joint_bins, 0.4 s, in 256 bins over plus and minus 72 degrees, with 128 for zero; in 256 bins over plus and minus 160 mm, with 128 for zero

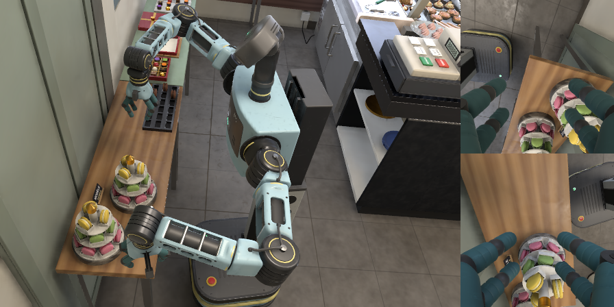R joints 116 51 -102 116 -72 89 82, 413 -170 265, 1 1 -100, -95 33 0, 41, tips 19 -29 131, 19 29 131, -19 28 131, -19 -28 131. L joints 104 86 -95 109 -76 93 30, 411 373 242, 2 -21 -98, 99 11 0, 63, tips 19 40 131, 19 -40 131, -19 -40 131, -19 40 131. Torso joints 690. Base. Camera 378 896 1203, -19 -66 -73, -98 16 11

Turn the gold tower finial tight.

128 128 128 128 128 128 128 93 128 128 128 128 128 128 128 128 128 128 128 128 128 128 128 128 128 128 128 145 128 128 128 128 128 128 128 128 128 128 128 128 128 128 128 128
